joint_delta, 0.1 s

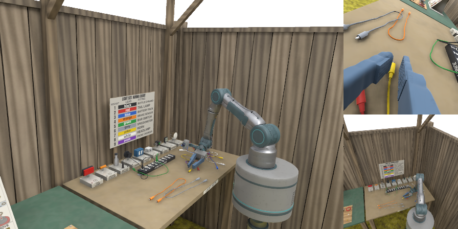R joints 26 61 108 63 71 2, 480 10 882, 5 91 -41, 99 0 13, 16. Torso joints 257. Base. Camera -196 1503 1619, 48 -85 -23, -87 -50 5

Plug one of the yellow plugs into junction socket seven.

R491517496509494488500 B500500500
